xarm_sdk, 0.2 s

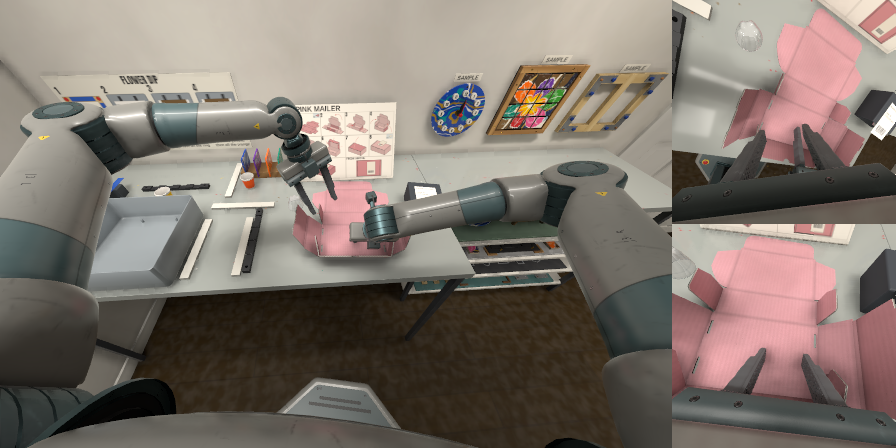R 603 -42 819, 50 5 -86, 10 -100 0, 66. L 618 103 957, 4 -28 -96, 63 -74 24, 66. Base. Camera 132 9 1412, 66 7 -74, 11 -99 0
right.set_servo_cartesian([602.7, -42.3, 819.0, -180.0, -30.4, 5.5])
right.set_gripper_position(437)
left.set_servo_cartesian([618.0, 102.8, 956.7, 165.8, 8.4, 38.1])
left.set_gripper_position(442)
base.move(0.0, 0.0, 0.0)

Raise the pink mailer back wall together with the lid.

right.set_servo_cartesian([603.1, -42.7, 810.5, -179.9, -29.8, 5.6])
right.set_gripper_position(441)
left.set_servo_cartesian([632.6, 114.1, 946.0, 171.3, 10.8, 57.5])
